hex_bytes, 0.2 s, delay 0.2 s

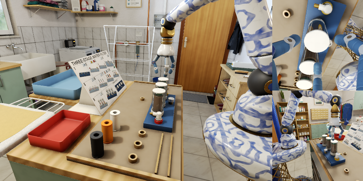R 157 225 834, 1 100 0, 86 -1 -51, 69, tips 0 -43 147, 37 21 146, -37 21 146. Base. Camera 422, 1 37 93, 100 -2 0

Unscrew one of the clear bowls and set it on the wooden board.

80980A81B7FE813A3D831800800800800800800800800800800800800
